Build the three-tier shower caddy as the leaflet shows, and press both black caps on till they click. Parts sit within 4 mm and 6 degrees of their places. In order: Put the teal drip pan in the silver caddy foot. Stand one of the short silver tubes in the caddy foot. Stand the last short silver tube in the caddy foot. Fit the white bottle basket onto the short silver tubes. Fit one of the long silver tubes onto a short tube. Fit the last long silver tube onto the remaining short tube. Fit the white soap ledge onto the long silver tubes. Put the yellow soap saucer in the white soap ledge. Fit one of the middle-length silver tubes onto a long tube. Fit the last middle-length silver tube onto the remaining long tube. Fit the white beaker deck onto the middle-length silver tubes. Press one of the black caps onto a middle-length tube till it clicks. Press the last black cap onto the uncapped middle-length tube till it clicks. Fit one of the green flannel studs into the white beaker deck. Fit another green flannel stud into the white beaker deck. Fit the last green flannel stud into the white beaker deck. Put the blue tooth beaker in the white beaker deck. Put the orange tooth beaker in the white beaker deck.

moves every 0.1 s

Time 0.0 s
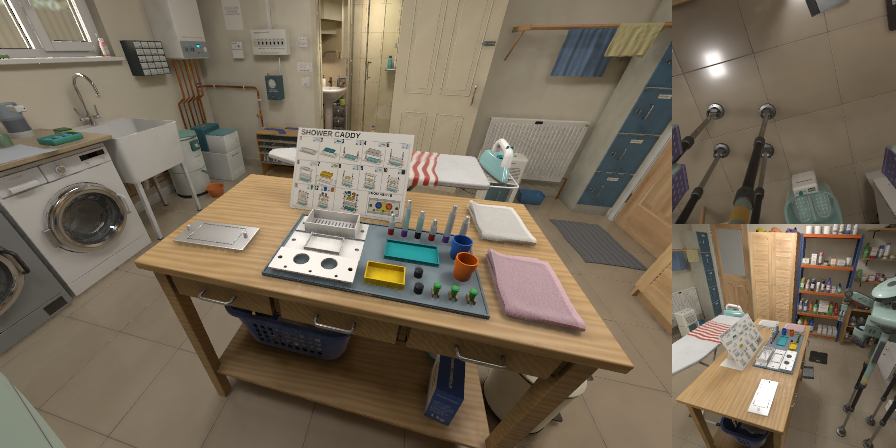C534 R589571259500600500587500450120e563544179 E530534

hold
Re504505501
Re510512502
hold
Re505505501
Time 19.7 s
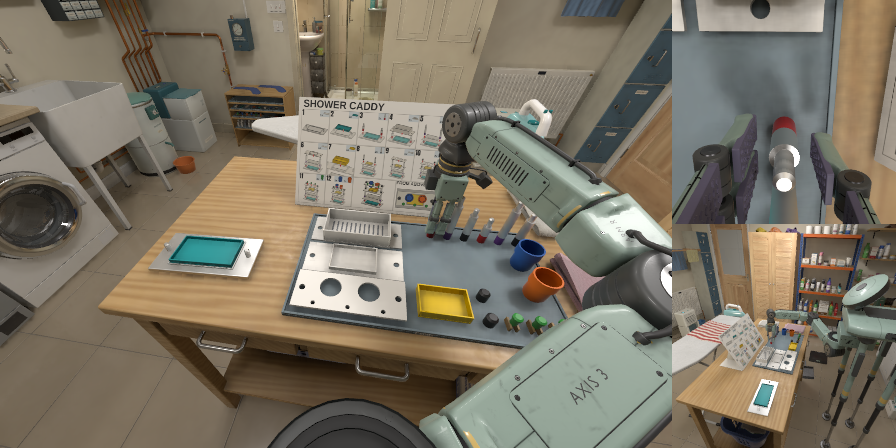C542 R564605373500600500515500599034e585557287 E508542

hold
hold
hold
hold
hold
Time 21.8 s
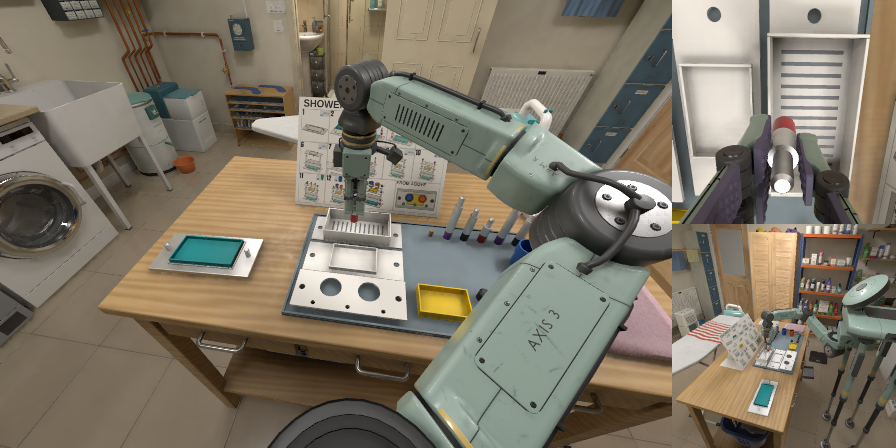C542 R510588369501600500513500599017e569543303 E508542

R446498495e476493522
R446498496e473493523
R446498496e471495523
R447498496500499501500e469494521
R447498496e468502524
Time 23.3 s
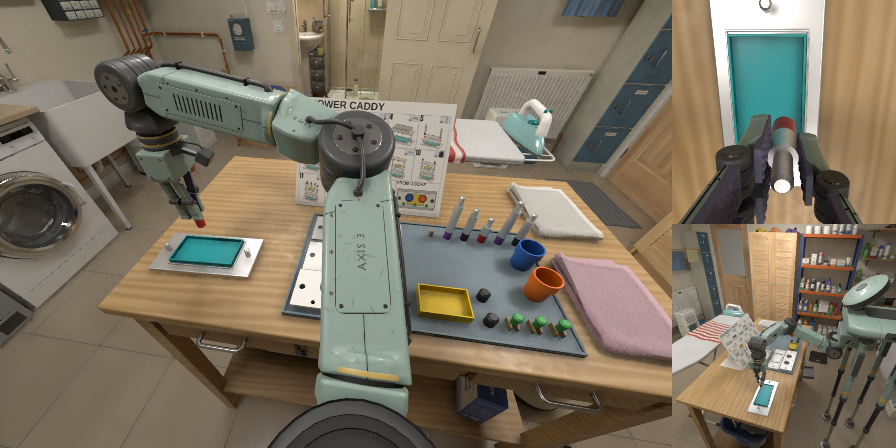C542 R422586362501600499510501599017e506541332 E508542

R451505496
R456508496e459504497
R466512498
R476512499
R487511500
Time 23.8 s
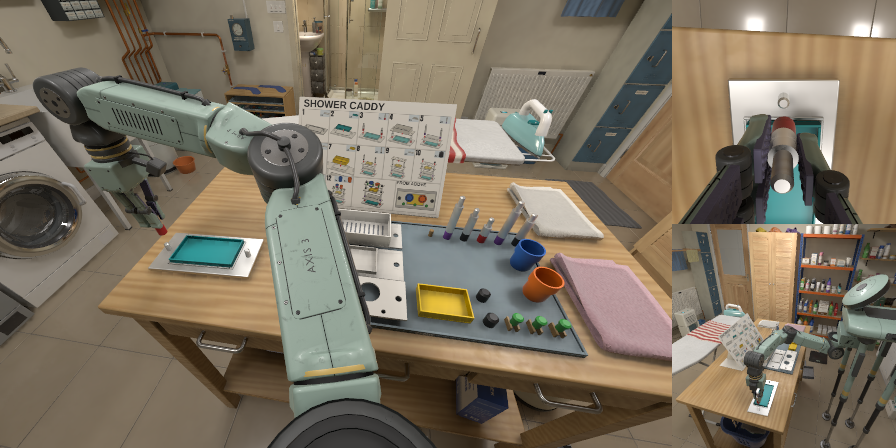C542 R401591360500600500510500599017e485544331 E508542

R495508500
R498505500
R500503501
hold
hold
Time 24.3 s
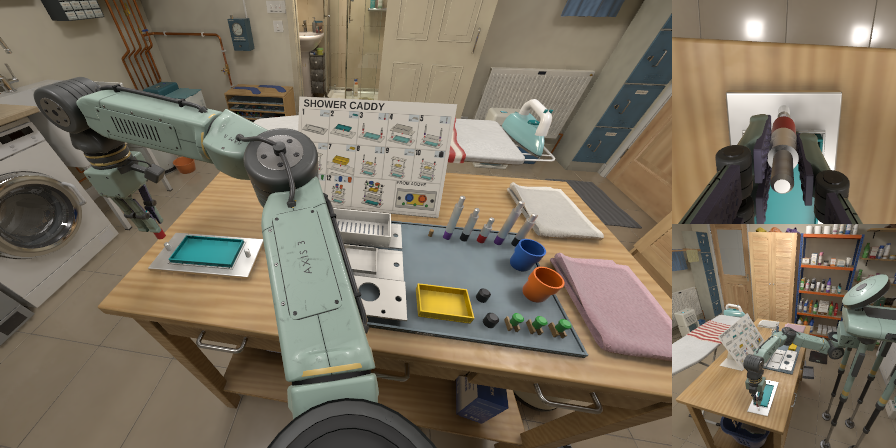C542 R400593360500600500510500599017e484546331 E508542

hold
R500503499
R500507500
R500510500
R500511500
R500509500
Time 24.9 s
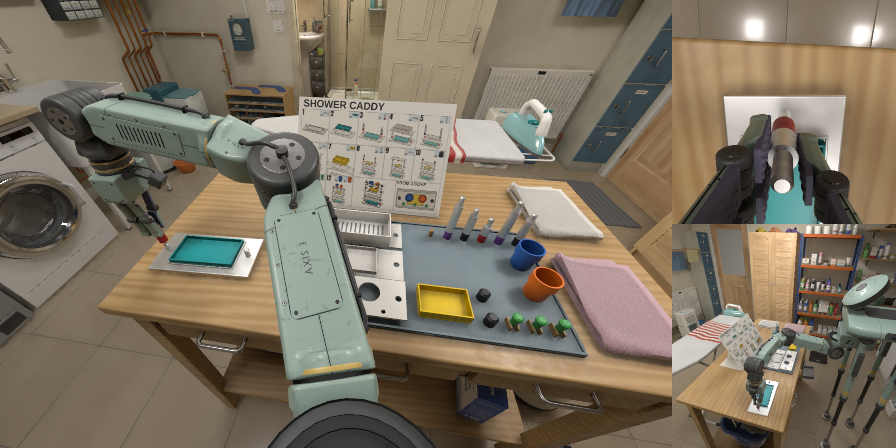C542 R400597360500600500510500599017e485548332 E508542

R500507500
R500506500
R500507500
R501510500e502501501
R500511500
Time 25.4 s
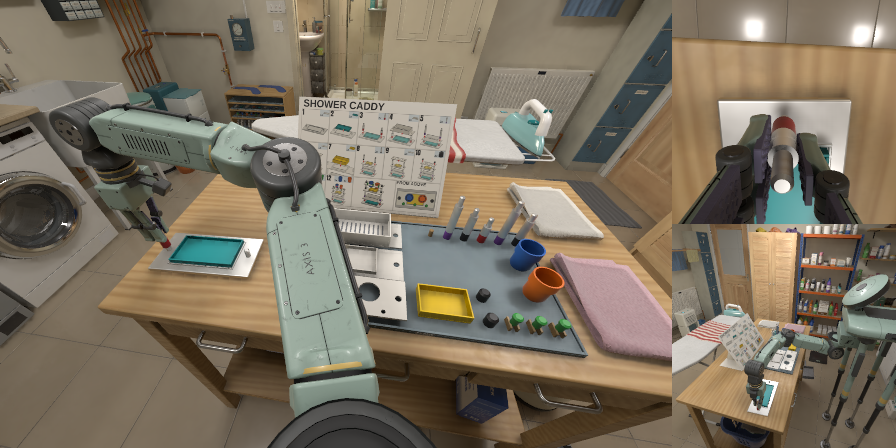C542 R400602360500600500510500599017e485549333 E508542

R500509500
R500507500500500500512
R500504500
hold
hold
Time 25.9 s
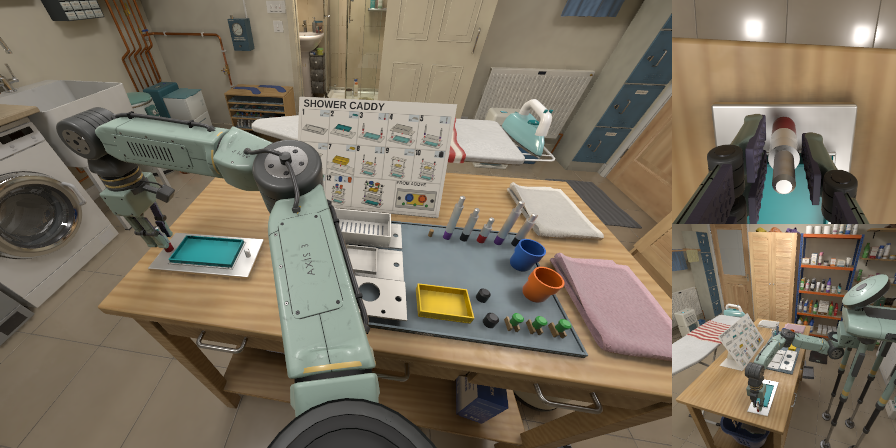C542 R400605360500600500510500599028e486551333 E508542

hold
hold
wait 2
R500496500
R500491500
R500482500
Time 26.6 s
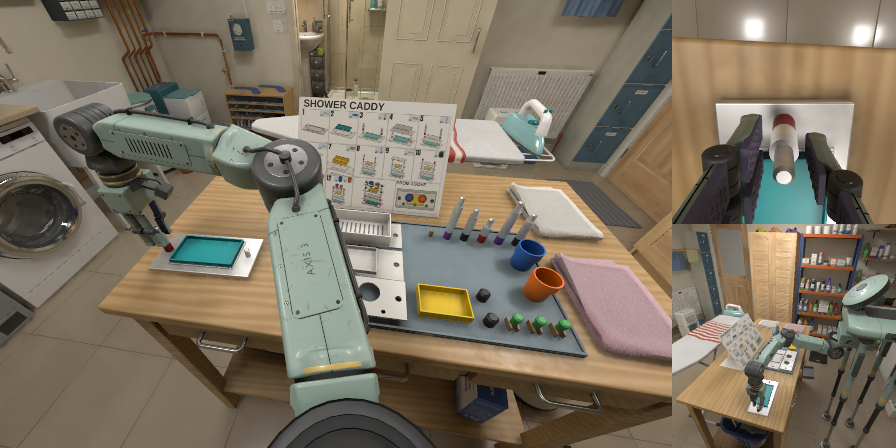C542 R400602360500600500510500599029e486550333 E508542

R502474500
R512470500e508483496
R524472501
R539479502
R549488503e547490501
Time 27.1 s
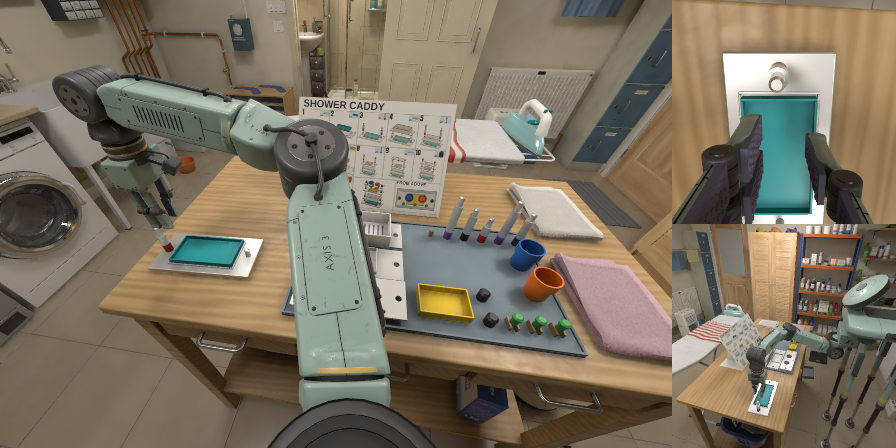C542 R412589360500600500510500599029e494543332 E508542

R554493503e552492499
R553494502e549494497
R553495502e548496494
R554495503e547497492
R554495503e546498489
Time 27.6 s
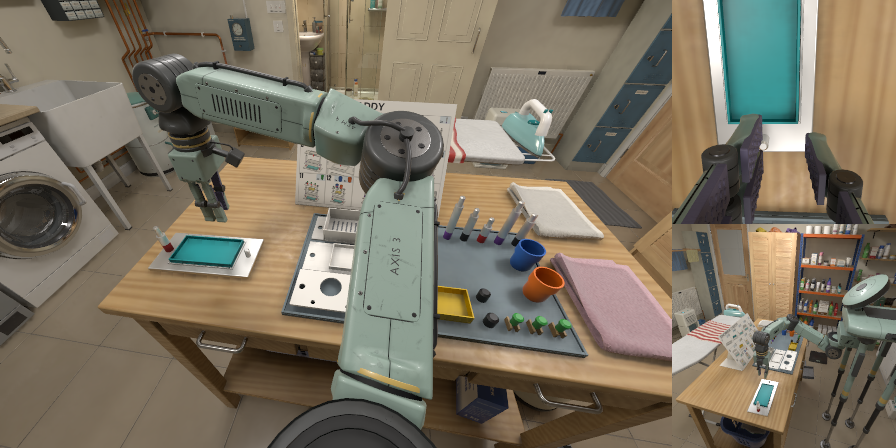C542 R441585362500600501510499599029e522540330 E508542

R552496502499501500500e544500487
R554497502e544501485
R555496503e542502483
R554496503e539502481
R553496502e537503480
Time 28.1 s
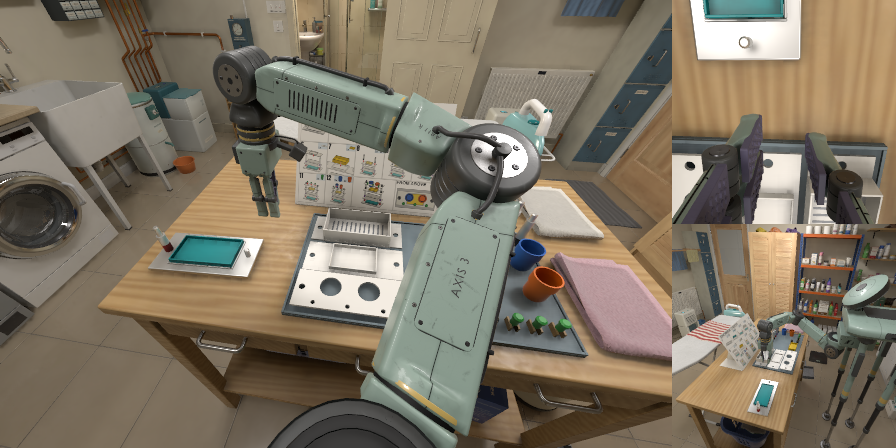C542 R470583363499600500511500599029e546540321 E508542

R554495502500501499500e535504479
R555496503e533504478
R554496503e531505477
R553496502e528505477
R553496502e526505477
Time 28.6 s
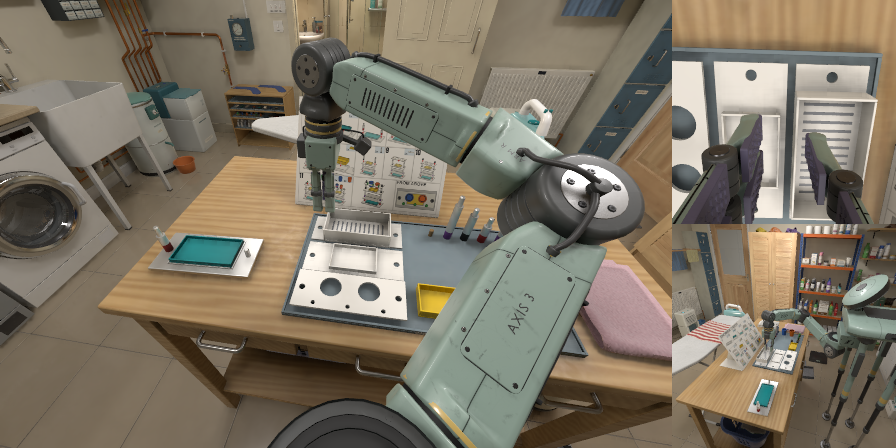C542 R500581365500600500512500599029e564543308 E508542

R554496503e524505477
R552496503e520505479
R553496502500501499500e518505479
R554495502e517504479
R554495502e515504480
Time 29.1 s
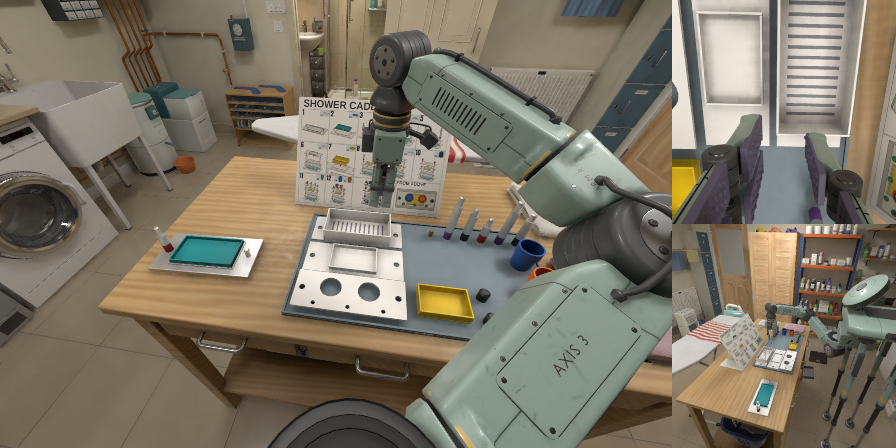C542 R528578366500600500513500599029e576546296 E508542

R553496503e512501481
R554496503e509491477
R552496502e506489480
R553495502500501499508e506496485
R554497503e506502490
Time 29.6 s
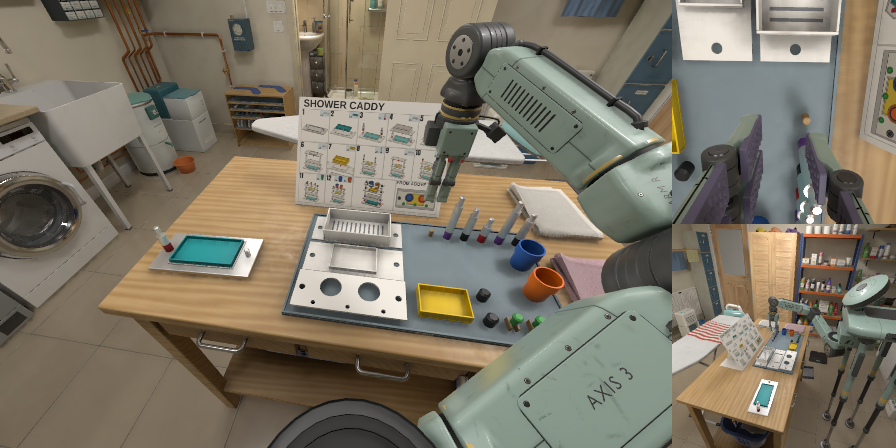C542 R558576367500600500514500599032e581544286 E508542

R553499503e505504493
R553502502e504504495
R553505502e503504497
R549511502500501500500e503507499
R546517503e503509500
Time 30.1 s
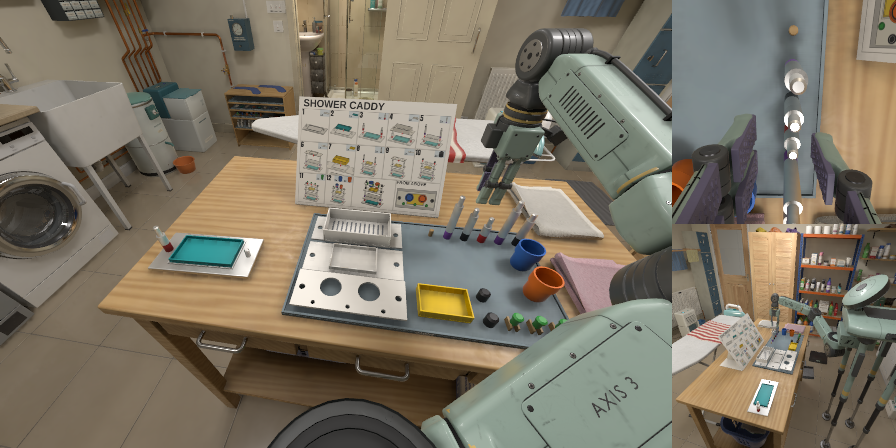C542 R586579368499600500514501599037e583547283 E508542

R535522502
R523524502
R512522501
R505517501
R501509500
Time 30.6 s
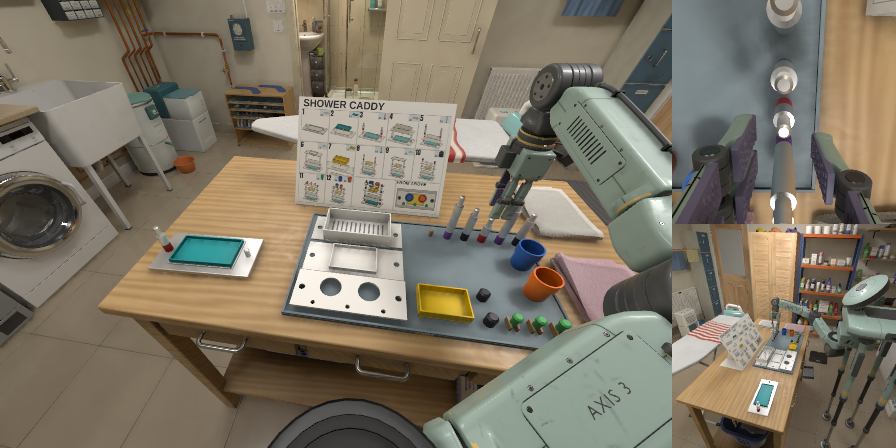C542 R595590369499600500514500599037e585553283 E508542

R500505500
hold
hold
hold
R499504500
R499509501
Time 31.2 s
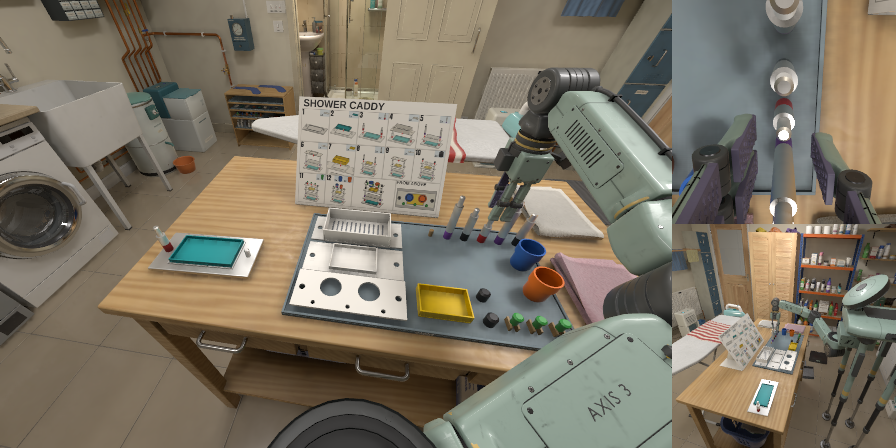C542 R595591369500600500514500599037e586554283 E508542

R500517501
R500524500e504509496
R500526500
R500523500
R500516500
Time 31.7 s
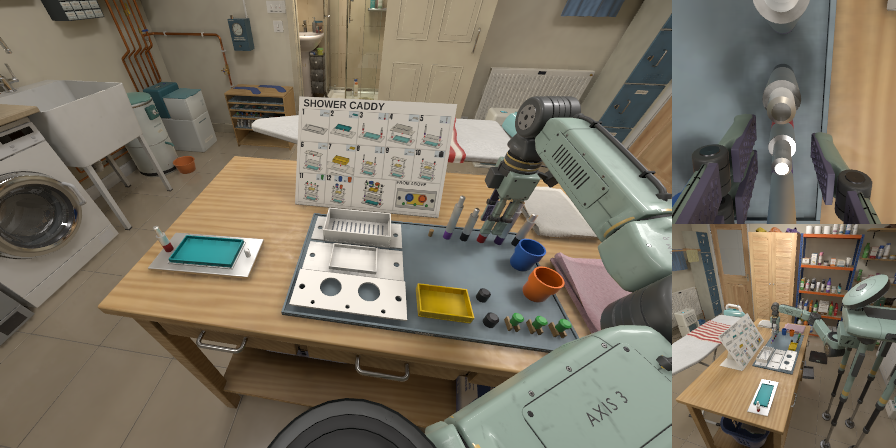C542 R595602369500600500514500599037e588560281 E508542

R500510500500500500475
R500505500
R500503499
hold
R500500500
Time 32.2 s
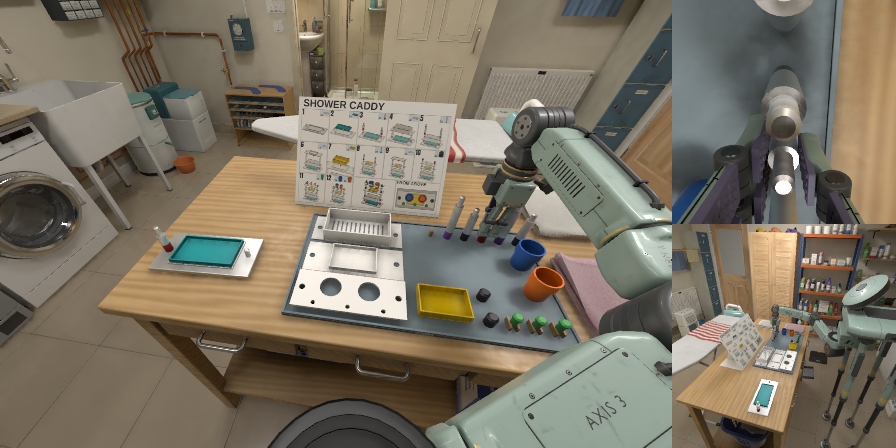C542 R595606369500600500514500599018e588561281 E508542

hold
hold
R500495500
R500490500500500500490
R500481500
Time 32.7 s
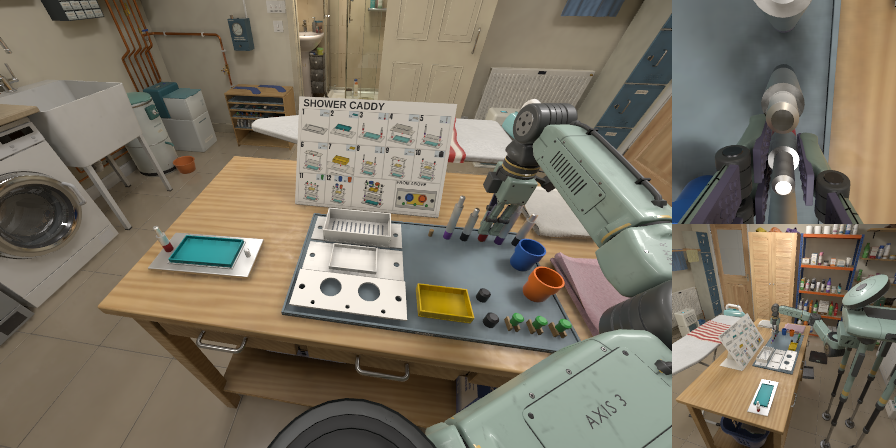C542 R595603369500600500515500599017e588560281 E508542

R499472500
R497461500e493478504
R494455500e491474505
R488451499e489472505
R480452498
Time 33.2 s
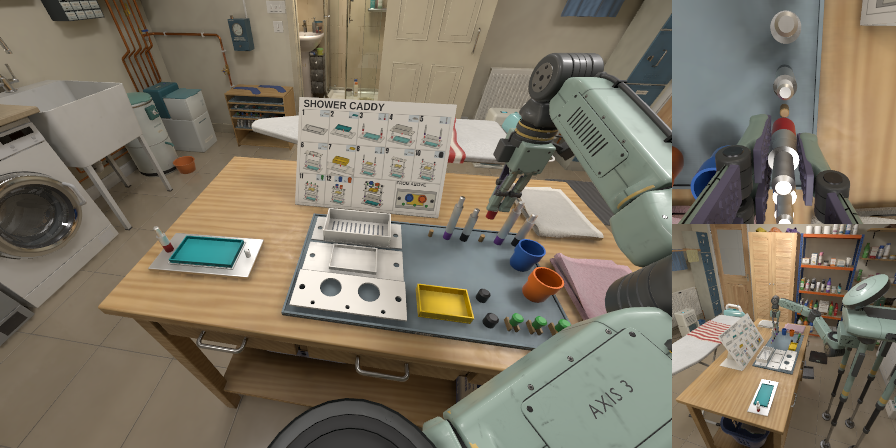C542 R592583369500600500514500599017e584549283 E508542

R470457497
R460465496
R452476496e493484500
R449486495499499500500
R446495495
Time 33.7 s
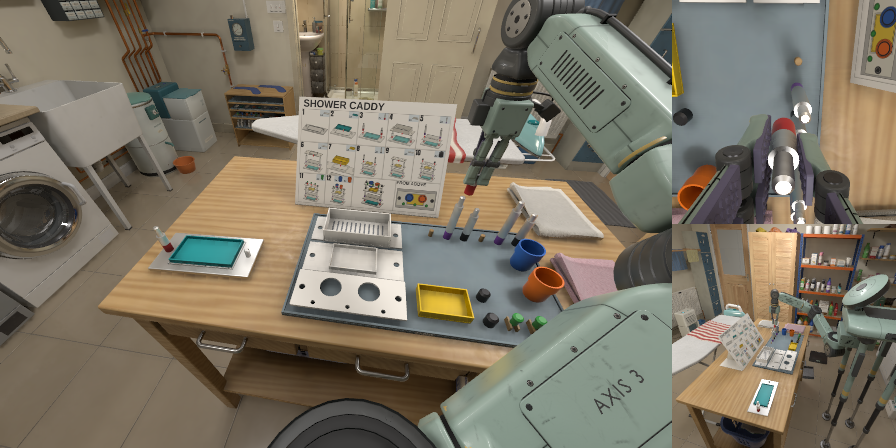C542 R570566367501600500514500599017e580540284 E508542

R446503495e497498504
R446507495e497498504
R446508495500499501500e496498507
R446509496e494499510
R446510495e492498512
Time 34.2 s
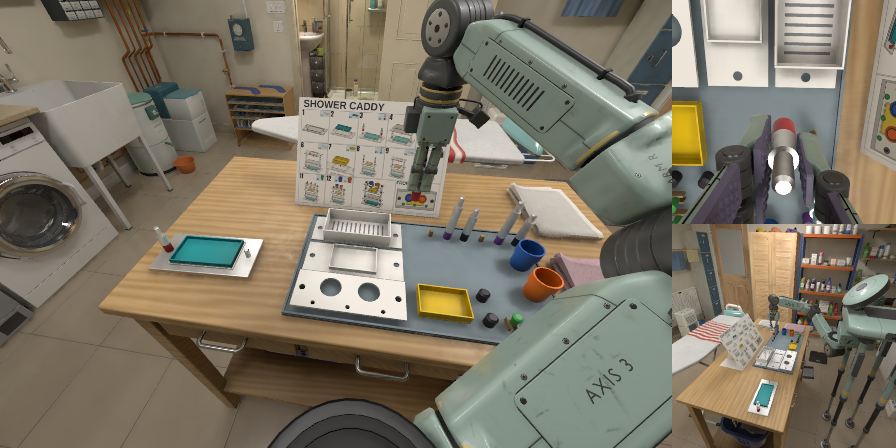C542 R541569364501600500513500599017e577539288 E508542

R447510495e491498514
R446509495e489497517
R447509496500499501500e486496518
R446510495e484496520
R446509495e482496521
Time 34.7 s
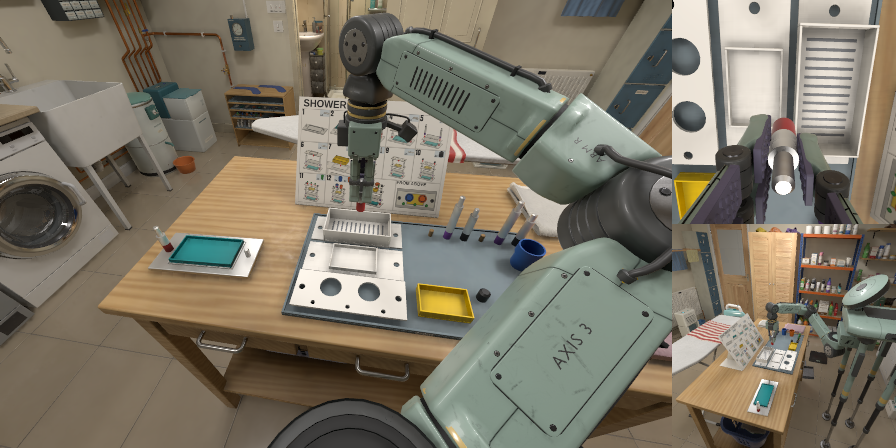C542 R512574361501600500512500599017e570536297 E508542

R446509495e479495522
R447509495e478504527
R446509495500499501500e476511532
R447509495e473506530
R447510495e470499525
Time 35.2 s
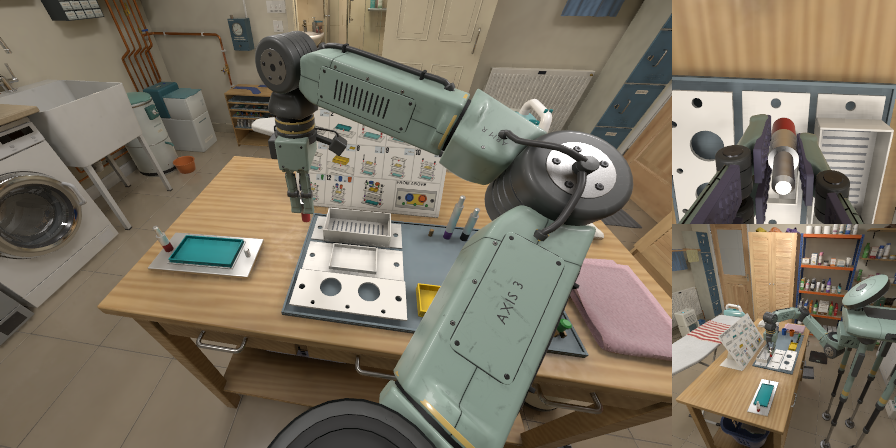C542 R483579358500600500511500599017e557538311 E508542

R447512495e467498523
R448513496e467508526
R452515496500499501500e467517528
R457517496
R467517497
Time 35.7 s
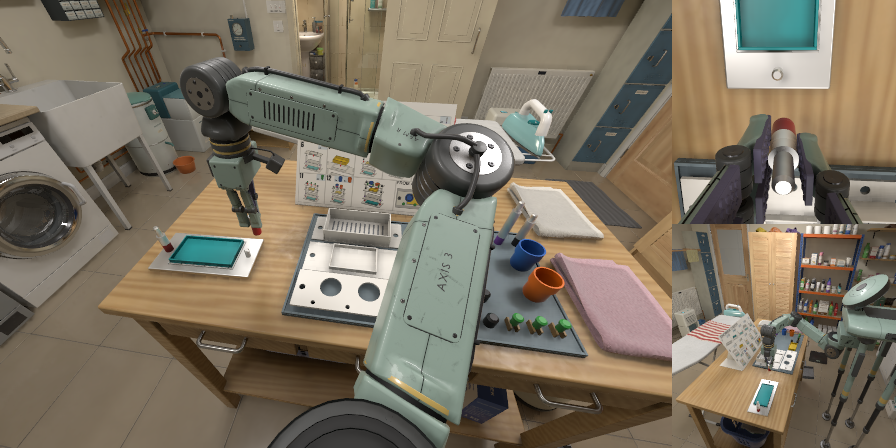C542 R456587356500600499510501599017e539542325 E508542

R477516498
R488514499
R495509499
R498505500
R499503500
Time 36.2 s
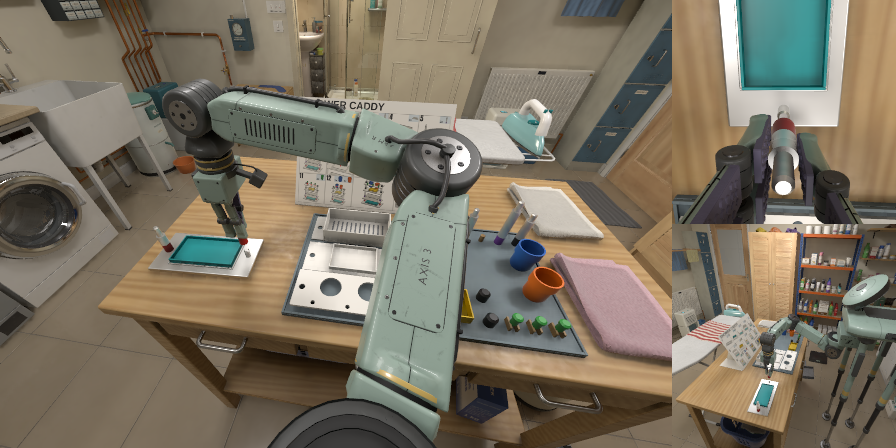C542 R449593355500600500510500599017e535545328 E508542

hold
hold
hold
R501503500
R501507499
R500510499e501501500
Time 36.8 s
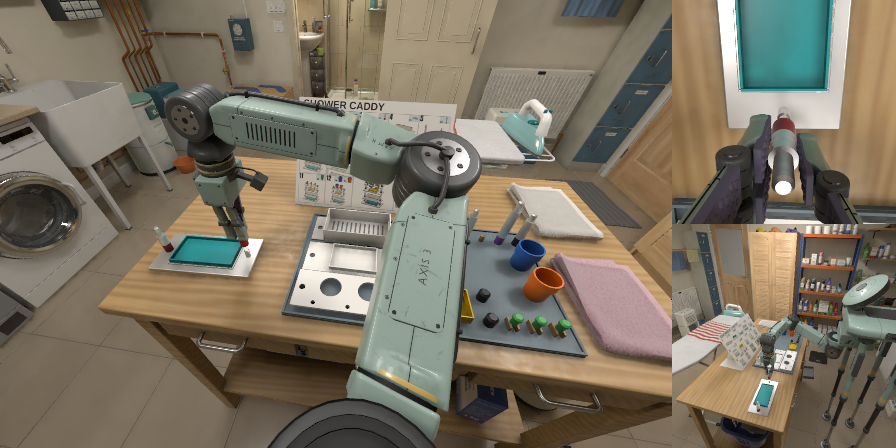C542 R449595355500600500510500599017e535546328 E508542

R500510500
R500508500
R501508500
R500507500
R500507500
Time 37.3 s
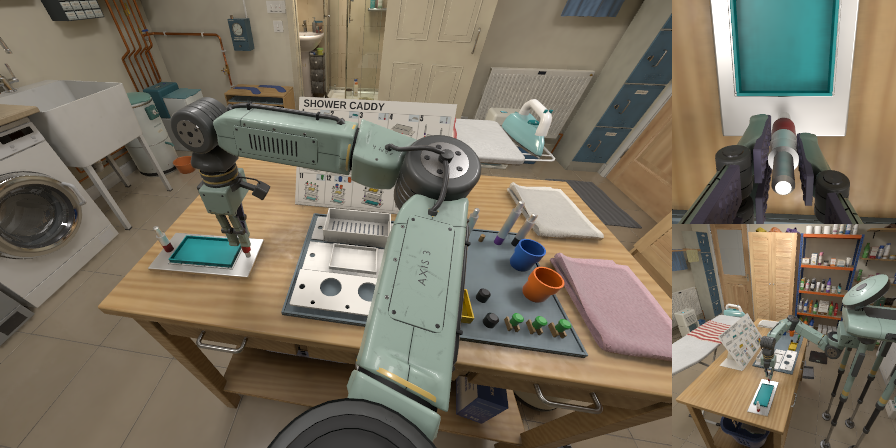C542 R449600355500600500510500599017e536547329 E508542

R500509500
R500511500
R500509500
R500506500500500500512
R500504500
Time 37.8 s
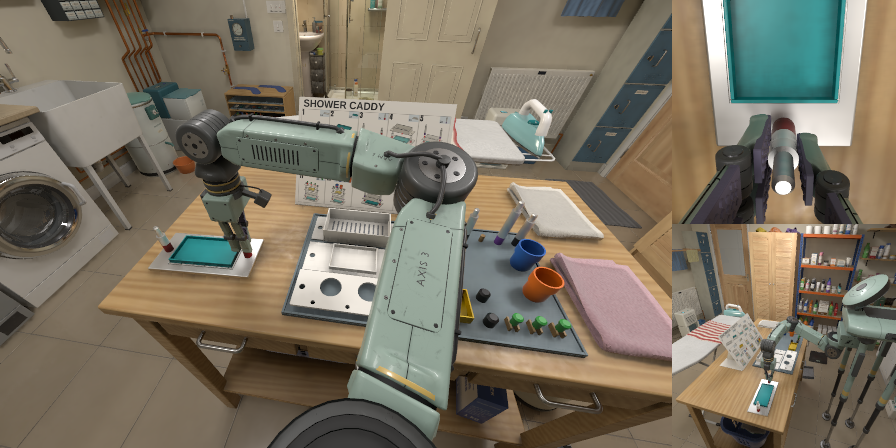C542 R449604355500600500510500599018e536550329 E508542

hold
hold
hold
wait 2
R500496500
R500491500
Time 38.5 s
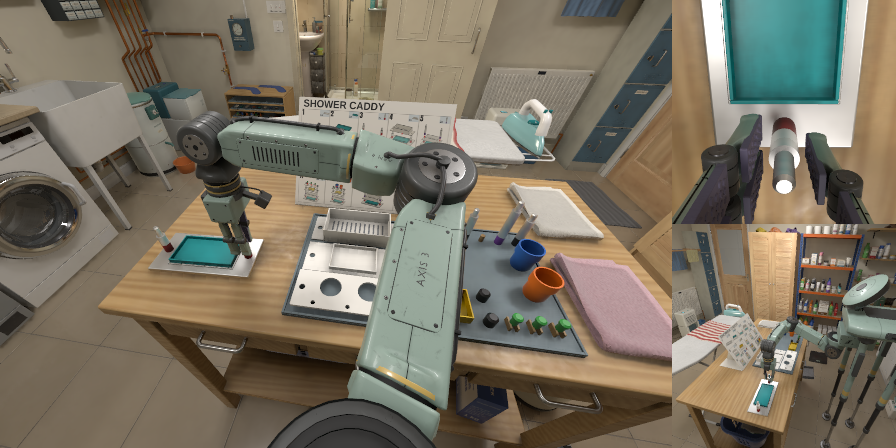C542 R449604355500600500510500599029e536550329 E508542

R500483500e498489497
R502476500e498487496
R510472503e504487493
R520474506e511490491
R529482510e518494490
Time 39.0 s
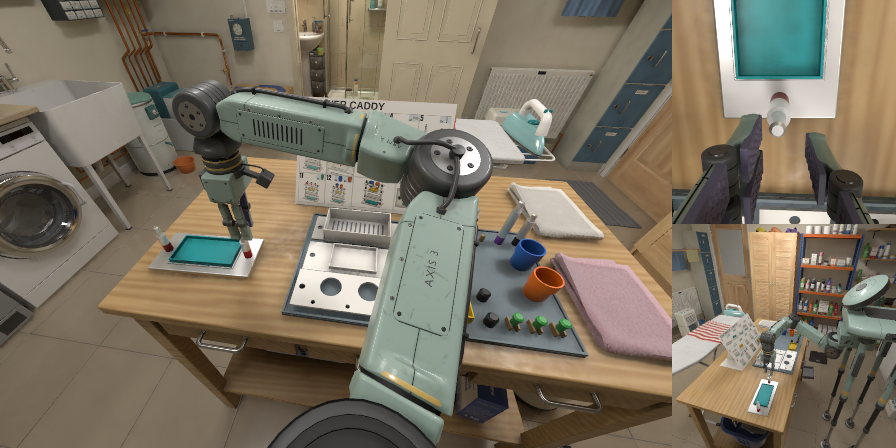C542 R454592356500600500510500599029e538544326 E508542

R533493511500501500513
R532499510
R529501509500501499524
R528501509
R530500510500500500522e518502489
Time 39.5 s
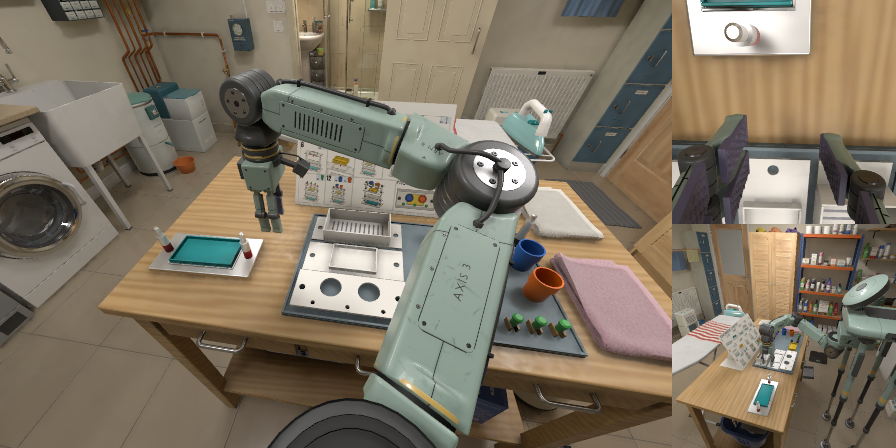C542 R470590362500600500512500599053e550546321 E508542

R532501510500500500500e519502488
R533501510500501500517e518503489
R532502510e517504489
R531502510500501499521e515504490
R529502509e513504491
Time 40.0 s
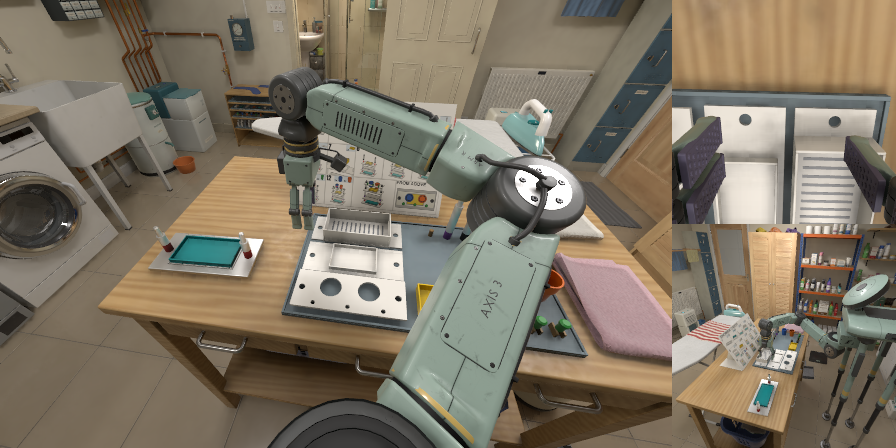C542 R488591367500600500513500599085e559548315 E508542

R526502508e512504491
R523503508e510504492
R522503508500501500516e510503492
R523504507
R526505508
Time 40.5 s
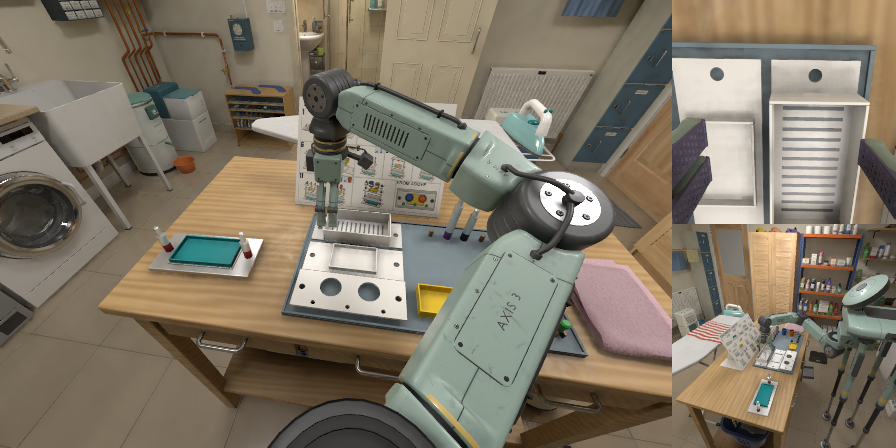C542 R501592371500600500514500599100e565550311 E508542

R530508509
R533511510500501500500
R527513509e510507492
R519514507
R510512503
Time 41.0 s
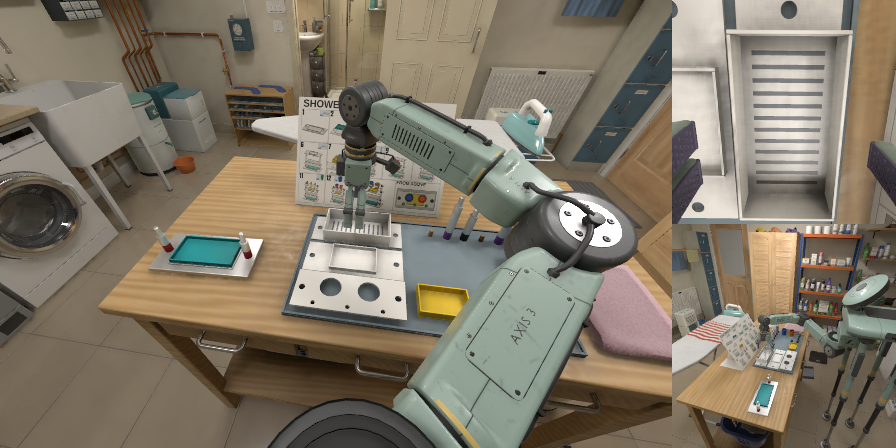C542 R515598376499600500514501599107e571554307 E508542

R505509501
R501504500
R500502500
hold
hold
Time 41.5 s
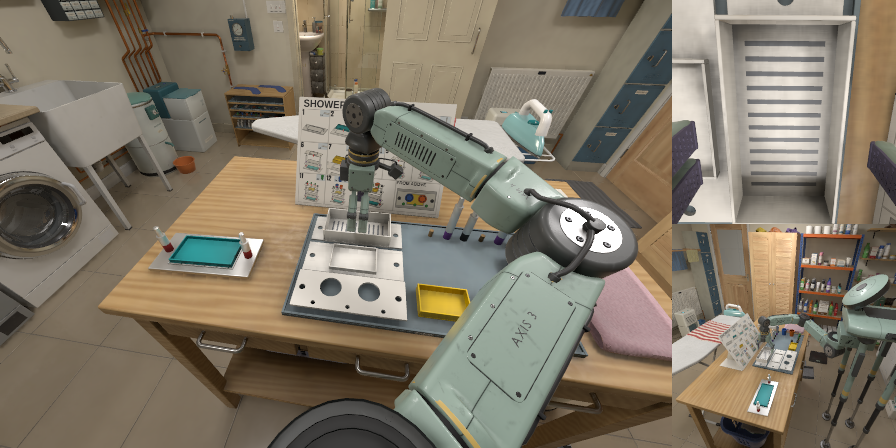C542 R516601376500600500514500599107e571556307 E508542

hold
R499504501
R499509501
R499516500
R499519500
R499516500e501504500
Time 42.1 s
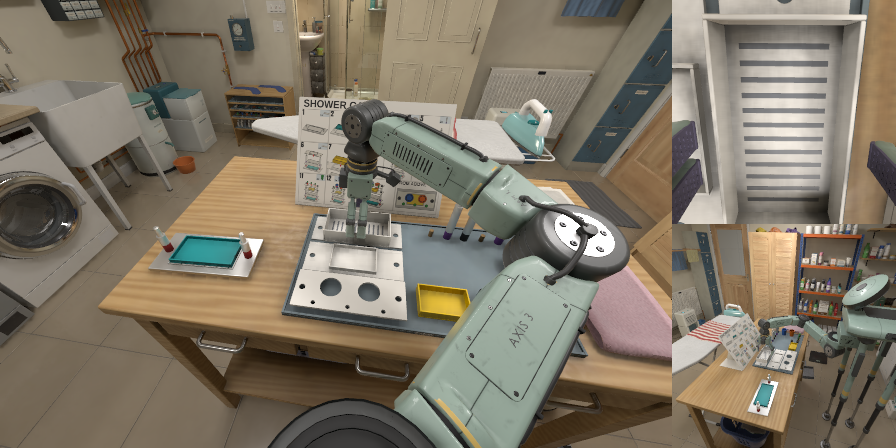C542 R516607376500600500514500599107e572560307 E508542

R500510500500500500474e501501499
R500505500
R500503500
hold
hold
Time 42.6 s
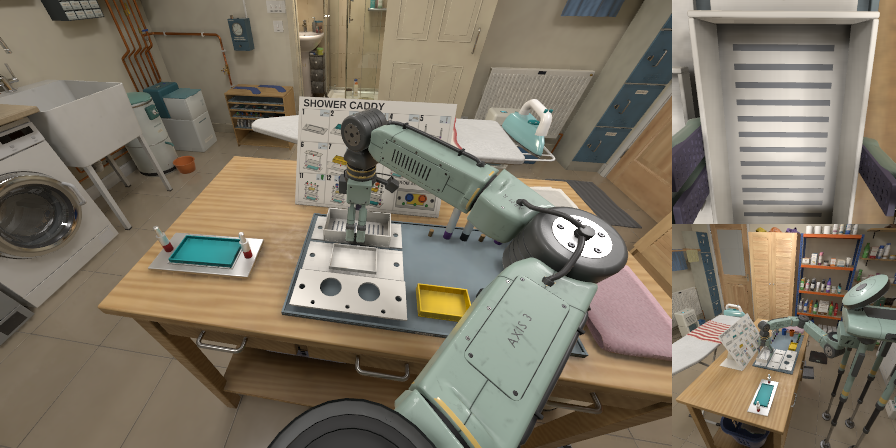C542 R516610376500600500514500599088e572560307 E508542

hold
hold
hold
R500496500500500500490
R499490500
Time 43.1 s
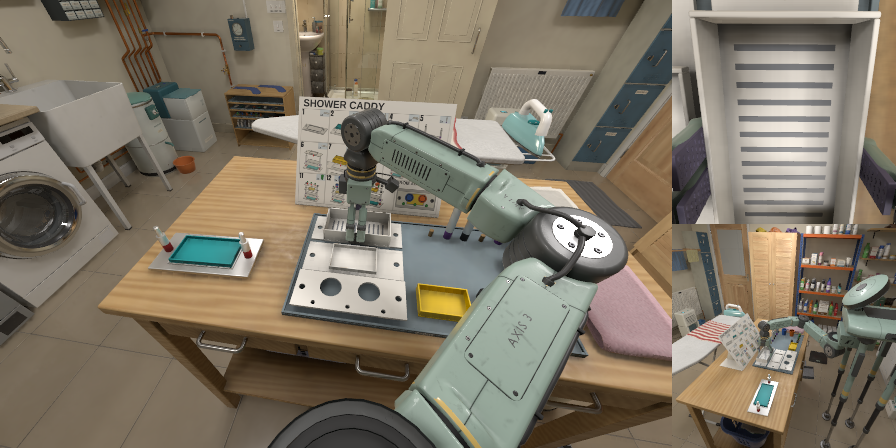C542 R516610376500600500514500599088e572560307 E508542

R497481499
R492474498
R481470496
R470469494e484480510
R459471492e480478512
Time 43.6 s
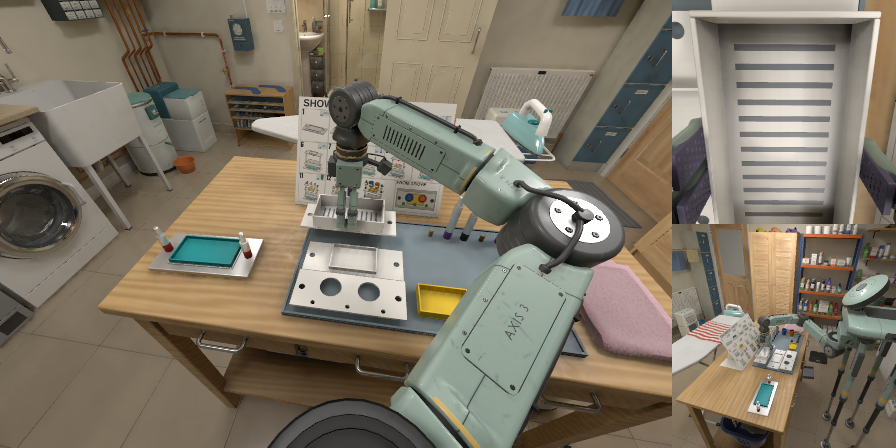C542 R508596375500600500514500599088e568553309 E508542

R454475491500499500500e476482516
R451481490e475487517
R450485490500499500500e473488517
R448487490e470488517
R449488489e469491517
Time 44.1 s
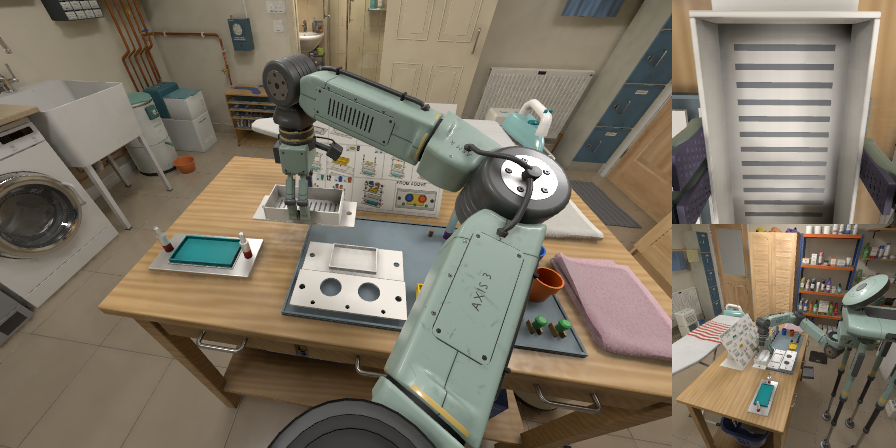C542 R482586369501600500513500599088e553545319 E508542

R448489489500499501500e467491516
R448490489e465490515
R449490490500499500500e463491514
R448490489e460492513
R447492489e459493511
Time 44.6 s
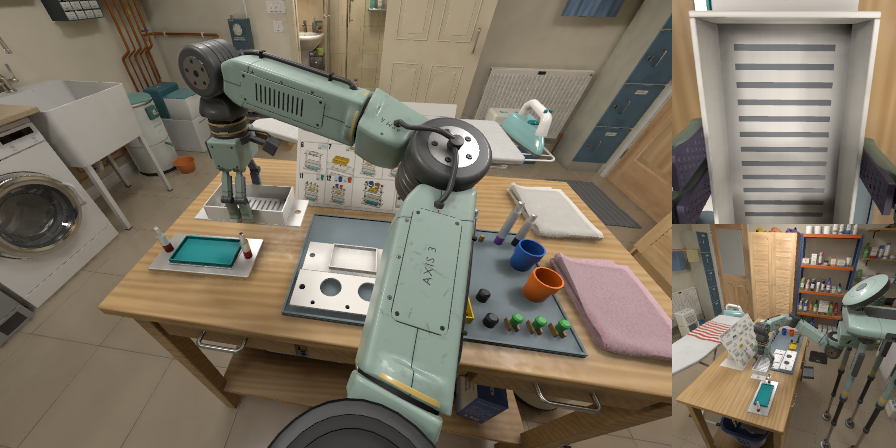C542 R453581363501600499512500599088e533540327 E508542

R448494490501499501500e459494509
R451497490e461497507
R456501491500499501500e463499506
R465505493
R474508495
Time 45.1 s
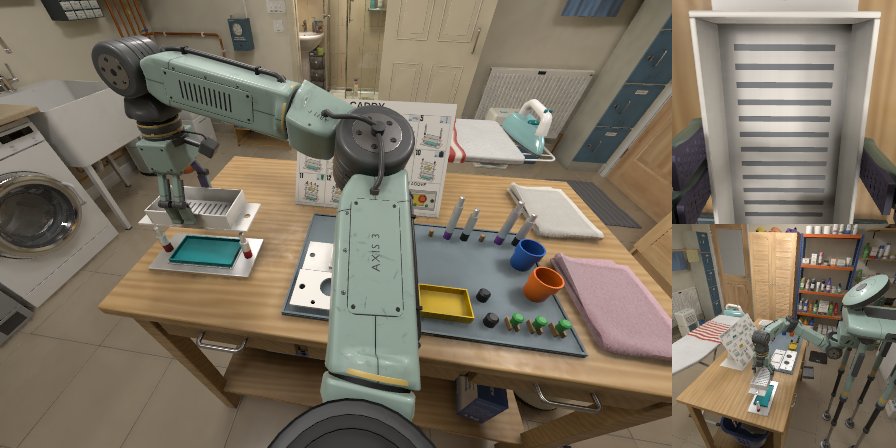C542 R428580358500600499510501599088e512538331 E508542

R486509497
R495507498
R499505499
hold
hold
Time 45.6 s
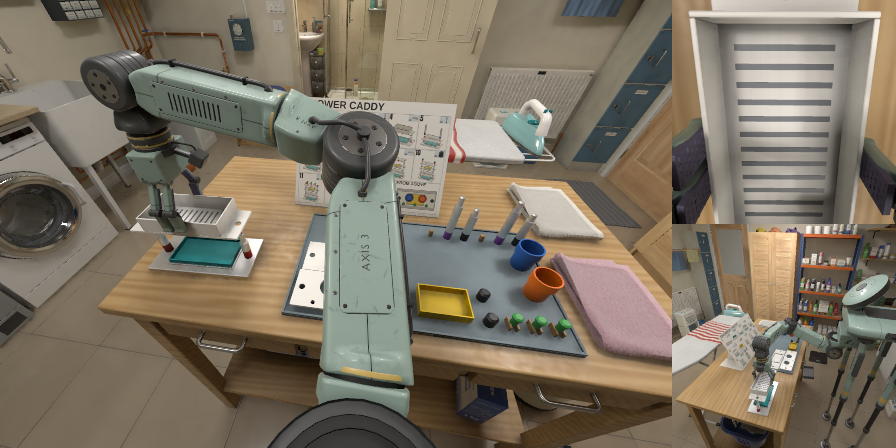C542 R424584357500600500510500599088e509540332 E508542

hold
R500503500
R499507500
R499511500500499500500
R499511500
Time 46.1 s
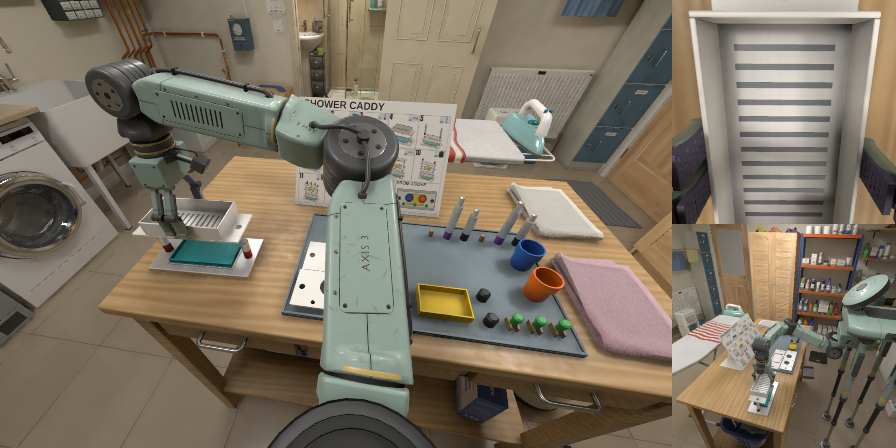C542 R424587358500600500510500600088e510542332 E508542

R500510500e501500500
R500508500e501500500
R500506500
R500507500
R500510500
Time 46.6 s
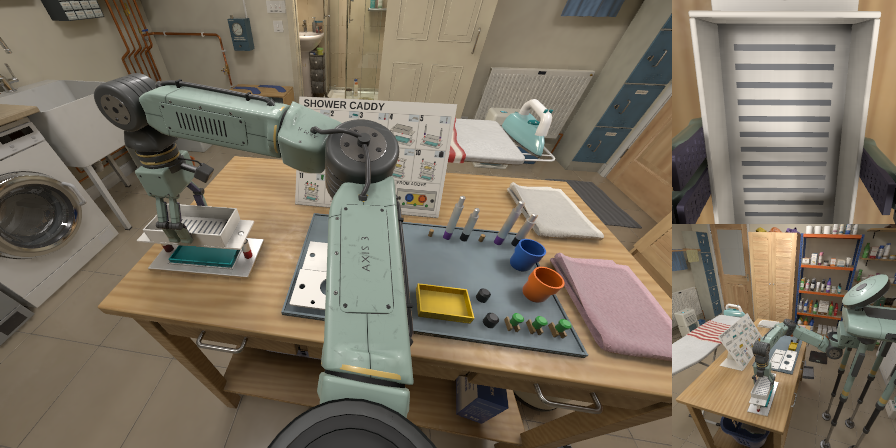C542 R424592358500600500510500600088e510543333 E508542

R500513500
R500511500
R500508500500500500511
R500504500
hold
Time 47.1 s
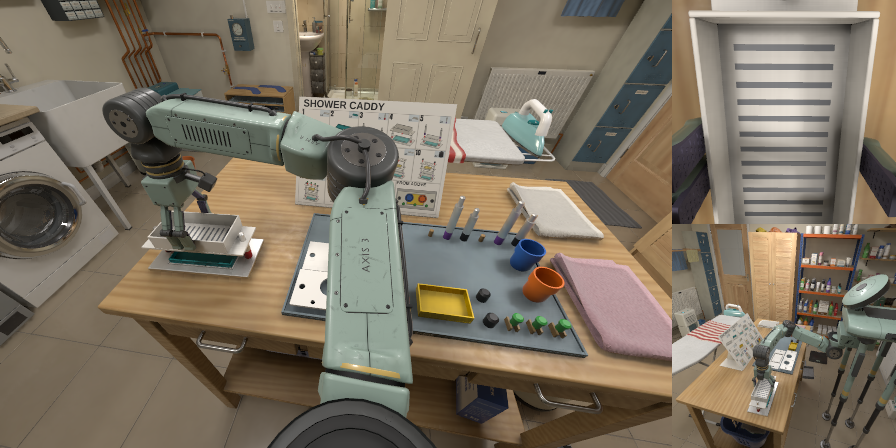C542 R424597358500600500510500600095e511546334 E508542

R500501499
hold
R501500500
hold
hold
hold
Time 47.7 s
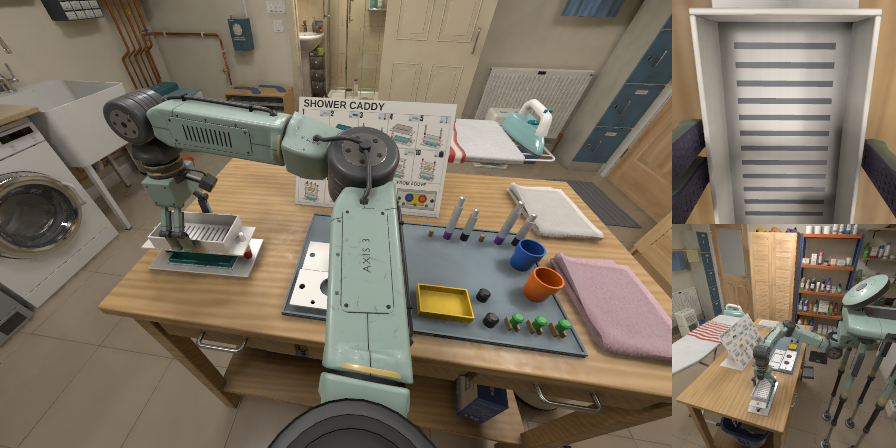C542 R424597358500600500510500600099e511546334 E508542

R499496500
R500490500
R505483500e502490496
R512479501e508486494
R527481503
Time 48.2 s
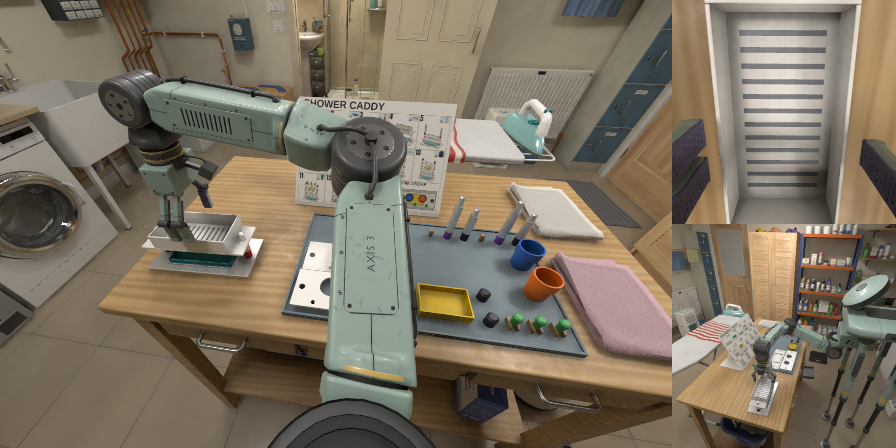C542 R428589358500600500509500600099e512542332 E508542

R543486504500501500500
R552490505e544497490
R554491506500500500491e545497487
R554493505500500499500e543499485
R555494505499501499485e542502484
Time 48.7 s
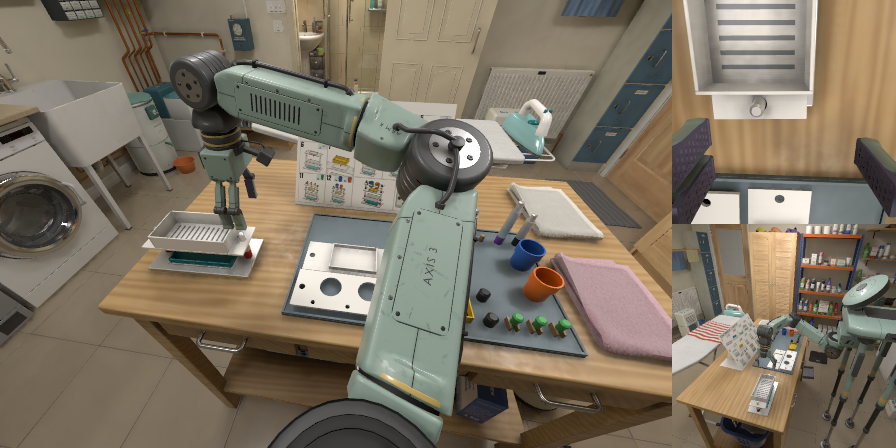C542 R456584361500600501510499599089e535541326 E508542

R554494505e540502482
R554494506499501500491e538502480
R555495505e536503479
R556495505500500499489e534504478
R554495505500500499500e530505479
